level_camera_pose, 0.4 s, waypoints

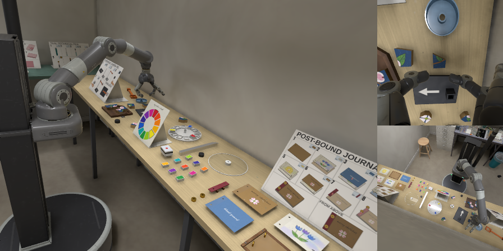R -257 531 1701, 6 100 5, 89 -7 46, 43, tips 0 -37 163, 30 124 158, 0 29 159, -30 123 158. Base. Camera 625, 5 40 92, 99 -12 0
R436633675506600505589493546043t500500500i500500500m500500500r500500500 B500500500

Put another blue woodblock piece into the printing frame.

R437637676504600503587495549041t500501496i500499500m500498499r500499500
